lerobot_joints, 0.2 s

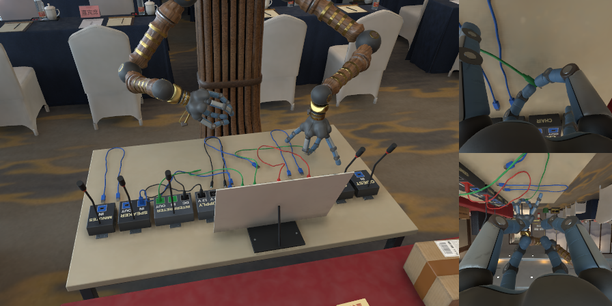R joints 85 42 -94 115 98 -77 -108, 530 -139 224, 1 88 -48, -71 35 62, 38, tips 0 -29 179, 29 0 179, 0 29 179, -29 0 179. L joints 54 67 -110 104 62 -78 5, 604 233 32, 0 0 -100, -62 79 0, 4, tips 0 12 161, 129 0 171, 0 -12 161, -129 0 170. Torso joints 384. Base. Camera 1771 -372 965, -79 16 -60, 19 98 0
{"right_j1.pos": 85.3, "right_j2.pos": 41.8, "right_j3.pos": -94.2, "right_j4.pos": 115.5, "right_j5.pos": 98.1, "right_j6.pos": -76.6, "right_j7.pos": -108.3, "right_grip.pos": 20, "right_thumb_x.pos": 0.0, "right_thumb_y.pos": -29.3, "right_thumb_z.pos": 178.7, "right_index_x.pos": 28.8, "right_index_y.pos": -0.1, "right_index_z.pos": 179.1, "right_middle_x.pos": -0.3, "right_middle_y.pos": 28.6, "right_middle_z.pos": 179.0, "right_ring_x.pos": -29.1, "right_ring_y.pos": 0.1, "right_ring_z.pos": 178.8, "left_j1.pos": 54.2, "left_j2.pos": 66.8, "left_j3.pos": -109.8, "left_j4.pos": 103.7, "left_j5.pos": 61.8, "left_j6.pos": -77.7, "left_j7.pos": 4.9, "left_grip.pos": 2, "left_thumb_x.pos": 0.0, "left_thumb_y.pos": 11.5, "left_thumb_z.pos": 161.0, "left_index_x.pos": 128.9, "left_index_y.pos": 0.0, "left_index_z.pos": 170.7, "left_middle_x.pos": 0.2, "left_middle_y.pos": -11.9, "left_middle_z.pos": 161.1, "left_ring_x.pos": -129.4, "left_ring_y.pos": 0.1, "left_ring_z.pos": 170.2, "t1.pos": 384.0, "forward.pos": 0.0, "left.pos": 0.0, "turn_left.pos": 0.0}

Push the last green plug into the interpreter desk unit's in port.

{"right_j1.pos": 85.3, "right_j2.pos": 41.8, "right_j3.pos": -94.1, "right_j4.pos": 115.5, "right_j5.pos": 98.1, "right_j6.pos": -76.6, "right_j7.pos": -108.3, "right_grip.pos": 20, "right_thumb_x.pos": 0.0, "right_thumb_y.pos": -29.7, "right_thumb_z.pos": 179.1, "right_index_x.pos": 28.7, "right_index_y.pos": -0.1, "right_index_z.pos": 179.1, "right_middle_x.pos": -0.2, "right_middle_y.pos": 29.2, "right_middle_z.pos": 179.0, "right_ring_x.pos": -29.3, "right_ring_y.pos": 0.1, "right_ring_z.pos": 179.0, "left_j1.pos": 54.7, "left_j2.pos": 68.0, "left_j3.pos": -107.7, "left_j4.pos": 106.5, "left_j5.pos": 64.1, "left_j6.pos": -79.7, "left_j7.pos": 7.1, "left_grip.pos": 0, "left_thumb_x.pos": 0.0, "left_thumb_y.pos": -2.9, "left_thumb_z.pos": 149.1, "left_index_x.pos": 122.5, "left_index_y.pos": 0.0, "left_index_z.pos": 174.1, "left_middle_x.pos": 0.3, "left_middle_y.pos": 10.9, "left_middle_z.pos": 140.7, "left_ring_x.pos": -121.6, "left_ring_y.pos": 0.1, "left_ring_z.pos": 174.6, "t1.pos": 383.8, "forward.pos": 0.0, "left.pos": 0.1, "turn_left.pos": 0.0}
